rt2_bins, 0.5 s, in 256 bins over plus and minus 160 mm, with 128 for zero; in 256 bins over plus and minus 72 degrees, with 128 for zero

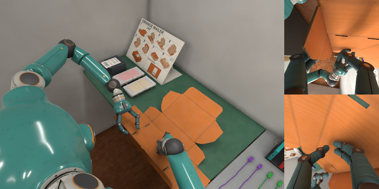R 473 -110 26, 31 50 -81, -71 -44 -54, 11, tips 0 -15 146, 12 12 146, -12 14 147. L 384 25 57, -10 -83 -55, 99 -6 -9, 48, tips 0 33 146, 12 -31 147, -12 -32 147. Base. Camera 84 -443 840, 43 57 -70, 81 -59 2

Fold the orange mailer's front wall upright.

0 128 128 128 128 128 128 202 128 128 128 128 129 128 128 128 128 130 96 131 155 120 133 127 128 134 128 128 121 128 128 117 129 128 128 128
